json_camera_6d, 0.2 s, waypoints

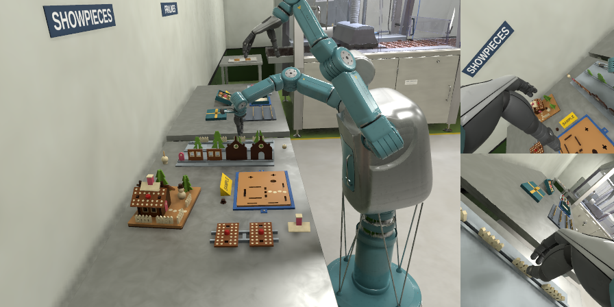R 49 -115 1906, 6 92 38, 10 -39 92, 14, tips 15 32 125, 21 62 126, 4 61 126. L 117 -370 1335, 0 92 39, 100 2 -5, 96, tips 15 12 123, 21 -106 124, 4 -106 125. Base. Camera 711, -6 -92 -39
{"right": {"position": [0.049, -0.115, 1.906], "rotation": [-0.993, 0.015, 0.119, 0.104, -0.389, 0.915], "gripper": 0.014, "thumb": [0.015, 0.032, 0.125], "index": [0.021, 0.062, 0.126], "middle": [0.004, 0.061, 0.126]}, "left": {"position": [0.117, -0.370, 1.335], "rotation": [0.052, -0.392, 0.919, 0.999, 0.022, -0.047], "gripper": 0.096, "thumb": [0.015, 0.012, 0.123], "index": [0.021, -0.106, 0.124], "middle": [0.004, -0.106, 0.125]}, "base": [0.000, 0.000, 0.000]}

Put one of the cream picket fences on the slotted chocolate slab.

{"right": {"position": [0.048, -0.112, 1.906], "rotation": [-0.992, 0.009, 0.126, 0.112, -0.390, 0.914], "gripper": 0.014, "thumb": [0.015, 0.032, 0.125], "index": [0.021, 0.062, 0.125], "middle": [0.004, 0.061, 0.126]}, "left": {"position": [0.118, -0.370, 1.335], "rotation": [0.052, -0.391, 0.919, 0.999, 0.022, -0.047], "gripper": 0.096, "thumb": [0.015, 0.012, 0.123], "index": [0.021, -0.106, 0.124], "middle": [0.004, -0.106, 0.125]}, "base": [0.000, 0.000, 0.000]}
